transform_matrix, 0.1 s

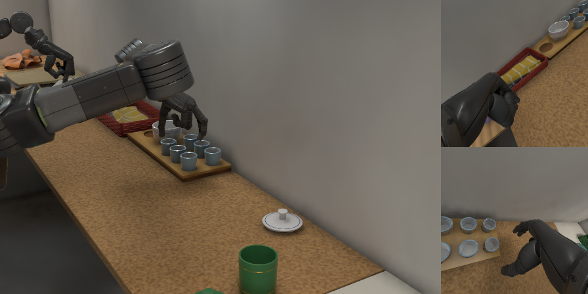R 508 -239 133, 4 4 -100, 59 -81 0, 83, tips 15 -2 124, 24 96 126, 6 96 125, -10 40 66, -21 39 60. L 539 355 152, -5 -10 -99, -90 44 0, 0, tips 21 -44 81, 17 -48 125, 6 -43 74, -10 -40 66, -22 -39 60. Base. Camera -392 -1237 602, 68 65 -35, 69 -72 0
right matrix: 0.805 0.591 0.044 0.508 0.590 -0.806 0.036 -0.239 0.057 -0.004 -0.998 0.133; gripper: 0.083; thumb: 0.015 -0.002 0.124; index: 0.024 0.096 0.126; middle: 0.006 0.096 0.125; ring: -0.010 0.040 0.066; little: -0.021 0.039 0.060
left matrix: -0.440 -0.897 -0.046 0.539 -0.892 0.442 -0.095 0.355 0.105 -0.001 -0.994 0.152; gripper: 0.000; thumb: 0.021 -0.044 0.081; index: 0.017 -0.048 0.125; middle: 0.006 -0.043 0.074; ring: -0.010 -0.040 0.066; little: -0.022 -0.039 0.060
base: 0.000 0.000 0.000

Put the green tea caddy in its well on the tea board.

right matrix: 0.819 0.573 0.043 0.483 0.572 -0.820 0.028 -0.281 0.052 0.001 -0.999 0.135
left matrix: -0.440 -0.897 -0.045 0.539 -0.892 0.442 -0.094 0.355 0.104 -0.001 -0.995 0.152; index: 0.017 -0.048 0.124; little: -0.022 -0.039 0.059
